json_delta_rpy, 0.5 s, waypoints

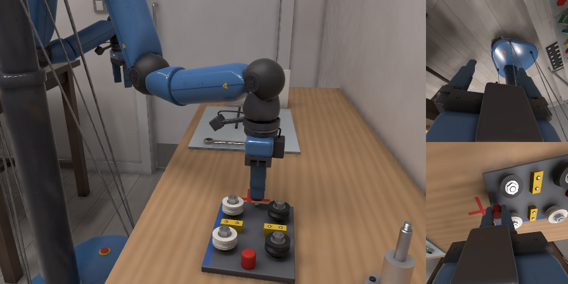R 181 -658 55, 0 0 -100, -72 -69 0, 20. L 276 250 87, 0 0 -100, 0 -100 0, 94. Base. Camera -268 -1132 427, 54 75 -38, 81 -58 0

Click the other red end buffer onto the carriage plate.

{"right": {"position": {"x": 0.1, "y": 0.1, "z": -4.9}, "rotation": {"roll": -0.2, "pitch": -0.3, "yaw": 0.5}, "grip": 0.00}, "left": {"position": {"x": -0.1, "y": 0.2, "z": 0.2}}}
